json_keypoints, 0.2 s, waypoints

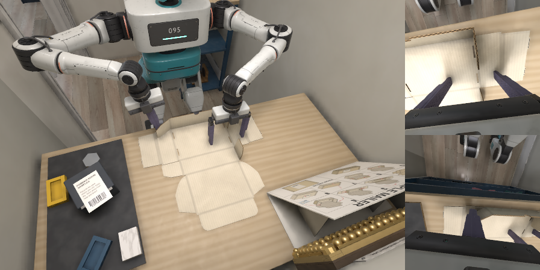R 428 -151 44, 15 18 -97, 1 98 18, 0. L 537 112 16, 15 0 -99, 1 100 0, 127. Base. Camera 938 -168 751, -50 21 -84, 31 95 6
{"right": {"points": [409.7, -171.7, 161.2, 427.9, -160.5, 42.7, 428.0, -140.8, 46.3]}, "left": {"points": [519.4, 111.8, 134.8, 537.8, 185.3, 16.1, 536.3, 37.9, 16.2]}, "base": [0.0, 0.0, 0.000]}

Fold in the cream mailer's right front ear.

{"right": {"points": [443.6, -163.1, 161.4, 453.0, -147.5, 42.4, 453.3, -128.0, 46.6]}, "left": {"points": [520.7, 112.4, 117.7, 537.6, 185.6, -1.6, 535.9, 37.6, -0.8]}, "base": [-0.3, 0.0, 0.000]}
